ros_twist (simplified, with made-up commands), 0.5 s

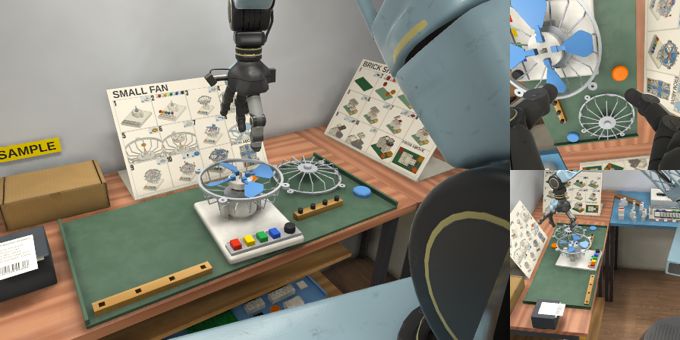R 813 -43 198, 0 0 -100, 100 -2 0, 93, tips 0 -64 176, 30 125 157, 0 52 178, -30 125 157. Camera -49 235 566, 84 -29 -46, -32 -95 1

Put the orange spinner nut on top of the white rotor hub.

twist: {linear: {x: 0.086, y: -0.031, z: -0.067}, angular: {x: -0.01, y: 0.00, z: 1.30}}
gripper: {position: 0.064}
thumb: {thumb_x: 0.000, thumb_y: 0.025, thumb_z: 0.001}
index: {index_x: 0.000, index_y: 0.000, index_z: 0.000}
middle: {middle_x: 0.000, middle_y: -0.022, middle_z: 0.000}
ring: {ring_x: 0.000, ring_y: 0.000, ring_z: 0.000}
